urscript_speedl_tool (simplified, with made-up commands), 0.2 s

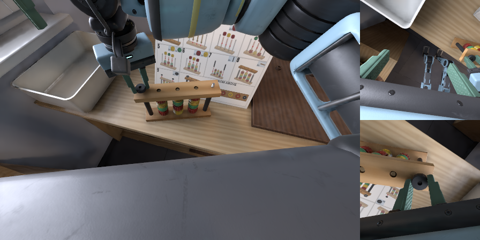R -117 266 246, 0 100 0, -89 -1 -46, 28. L -328 115 264, 1 100 -9, 100 0 10, 110. Base. Head -6 63. Camera 1200, 0 89 46, 100 0 0

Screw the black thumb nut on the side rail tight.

right: speedl(in_tool([-0.001, -0.001, 0.000, 0.00, -0.01, 2.09]), a=5)
right: rq_move(208)
left: speedl(in_tool([0.000, 0.000, 0.000, 0.00, 0.00, 0.00]), a=5)
left: rq_move(0)
set_base([0.000, 0.000, 0.00])
set_head([0.00, 0.00])
